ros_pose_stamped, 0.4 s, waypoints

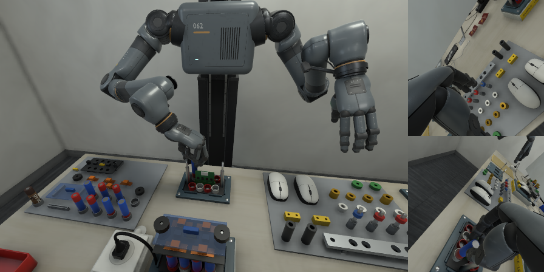R 448 -51 831, -1 2 -100, 9 100 2, 10, tips 17 33 123, 25 61 125, 6 59 124, -14 43 56. L 438 346 946, -13 27 -96, -98 11 16, 96, tips 17 13 122, 29 -106 123, 6 -107 125, -18 -107 121. Base. Camera 885 37 1190, -85 -10 -52, -11 99 -2
right_pose: {position: {x: 0.4476, y: -0.0505, z: 0.8308}, orientation: {x: -0.044, y: -0.999, z: -0.010, w: 0.005}}
right_gripper: {position: 0.0100}
right_thumb: {thumb_x: 0.0168, thumb_y: 0.0334, thumb_z: 0.1235}
right_index: {index_x: 0.0248, index_y: 0.0611, index_z: 0.1247}
right_middle: {middle_x: 0.0056, middle_y: 0.0587, middle_z: 0.1244}
right_ring: {ring_x: -0.0135, ring_y: 0.0425, ring_z: 0.0565}
left_pose: {position: {x: 0.4376, y: 0.3458, z: 0.9464}, orientation: {x: -0.653, y: 0.742, z: 0.143, w: 0.041}}
left_gripper: {position: 0.0960}
left_thumb: {thumb_x: 0.0169, thumb_y: 0.0127, thumb_z: 0.1220}
left_index: {index_x: 0.0291, index_y: -0.1060, index_z: 0.1235}
left_middle: {middle_x: 0.0056, middle_y: -0.1069, middle_z: 0.1246}
left_ring: {ring_x: -0.0180, ring_y: -0.1070, ring_z: 0.1210}
base: {forward: 0.0000, left: 0.0000, turn_left: 0.000}

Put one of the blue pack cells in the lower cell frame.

right_pose: {position: {x: 0.4480, y: -0.0505, z: 0.8200}, orientation: {x: -0.044, y: -0.999, z: -0.010, w: 0.004}}
right_gripper: {position: 0.0000}
right_thumb: {thumb_x: 0.0179, thumb_y: 0.0441, thumb_z: 0.1205}
right_index: {index_x: 0.0248, index_y: 0.0553, index_z: 0.1229}
right_middle: {middle_x: 0.0056, middle_y: 0.0542, middle_z: 0.1226}
right_ring: {ring_x: -0.0134, ring_y: 0.0426, ring_z: 0.0564}
